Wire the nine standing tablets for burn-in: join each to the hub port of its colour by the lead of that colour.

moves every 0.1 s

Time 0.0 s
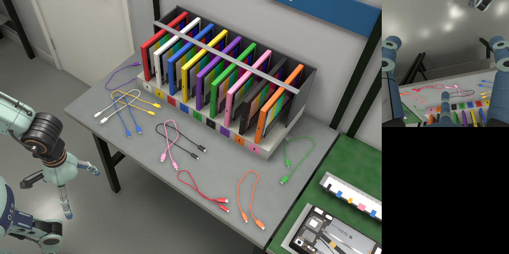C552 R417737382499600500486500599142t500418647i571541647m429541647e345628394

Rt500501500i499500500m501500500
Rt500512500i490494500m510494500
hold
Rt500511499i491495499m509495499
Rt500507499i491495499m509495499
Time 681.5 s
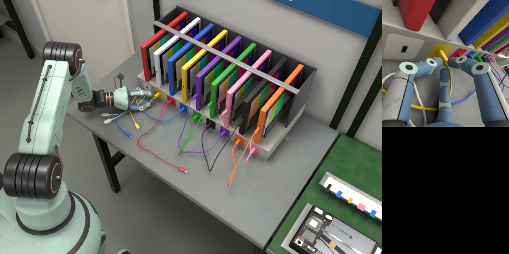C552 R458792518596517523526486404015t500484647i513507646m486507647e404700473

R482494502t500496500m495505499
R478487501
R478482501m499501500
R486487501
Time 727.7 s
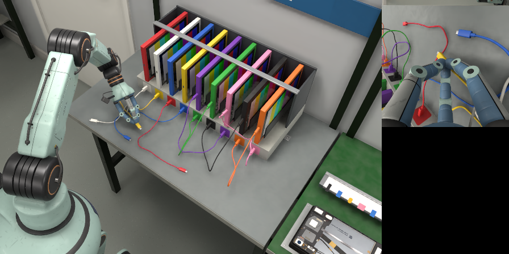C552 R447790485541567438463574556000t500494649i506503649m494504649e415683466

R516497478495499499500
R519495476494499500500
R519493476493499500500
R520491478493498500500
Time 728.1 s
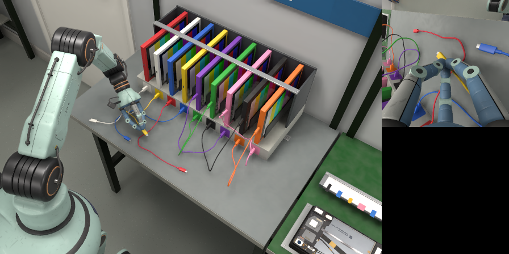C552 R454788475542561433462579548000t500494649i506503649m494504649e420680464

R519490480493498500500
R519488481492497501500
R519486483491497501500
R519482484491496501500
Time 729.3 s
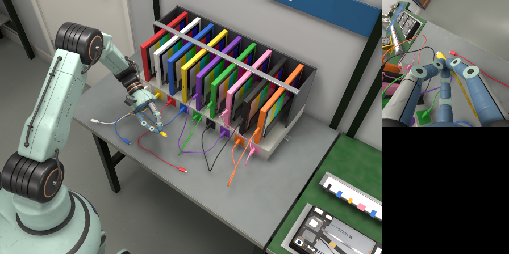C552 R472769459551543425452586517000t500494649i506503649m494504649e427671457

hold
hold
hold
hold
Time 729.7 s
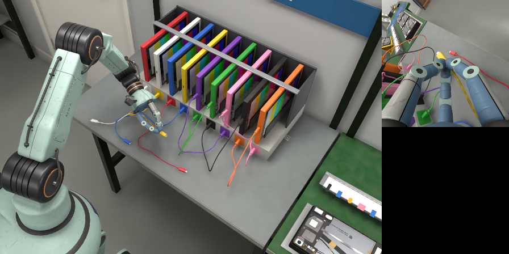C552 R472769459551543425452586517000t500494649i506503649m494504649e427671457

hold
hold
hold
hold
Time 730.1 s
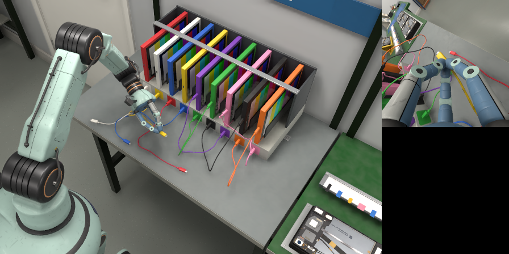C552 R472769459551543425452586517000t500494649i506503649m494504649e427671457

hold
hold
hold
hold
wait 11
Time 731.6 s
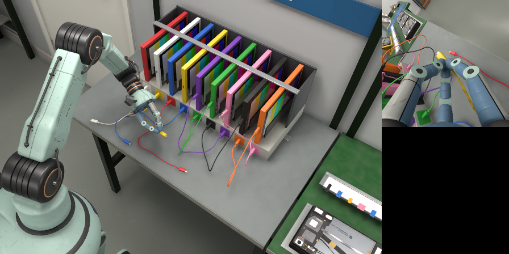C552 R472769459551543425452586517000t500494649i506503649m494504649e427671457

hold
hold
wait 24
R500498500498500502500
R501496501496499504500
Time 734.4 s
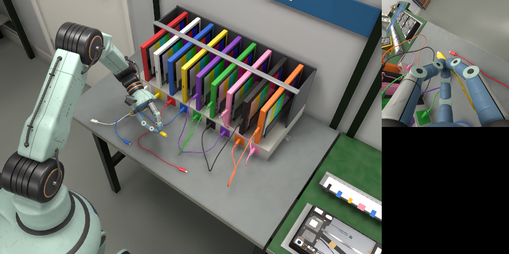C552 R472769459551542425451586516000t500494649i506503649m494504649e427672457

R502493502493498506500
R502491503490497508500
R502490504489496509500
R502490504488496509500
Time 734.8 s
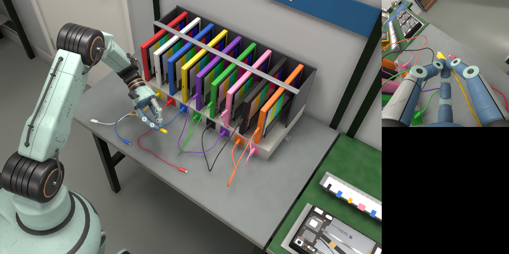C552 R473765460549538422441581503000t500494649i506503649m494504649e427673458

R501490504487495508500
R501491505487494508500
R501491505488495508500
R501492505488495507500
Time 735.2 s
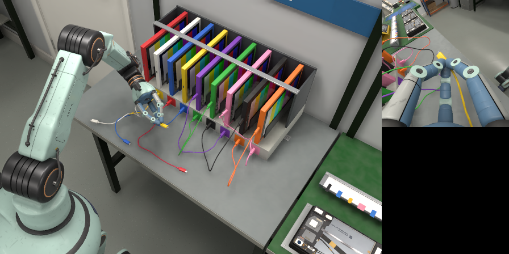C552 R473760462551529419432572483000t500494649i506503649m494504649e427675459

R501493505488494507500
R501494505488493507500
R501494505488493506500
R501495505488493505500
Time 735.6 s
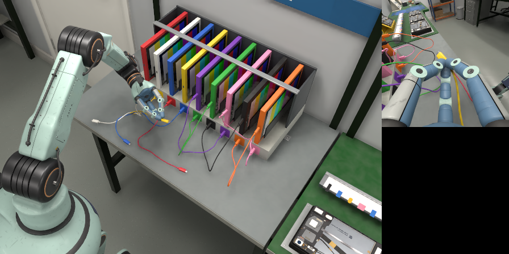C552 R474757465556520420428560465000t500494649i506503649m494504649e425678461

R501496505488492505500
R500497505488492504500
R500498506488492504500
R501500506488492504500
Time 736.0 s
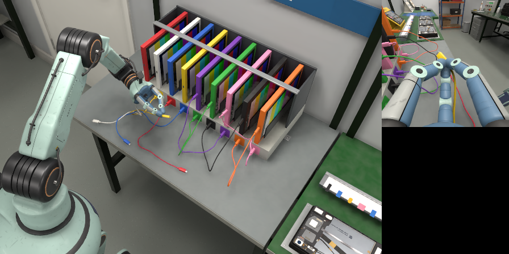C552 R475756467564510424429547447000t500494649i506503649m494504649e424680463

R501501506489492503500
R500501506489491502500
R500501506489490502500
R500501506489490503500
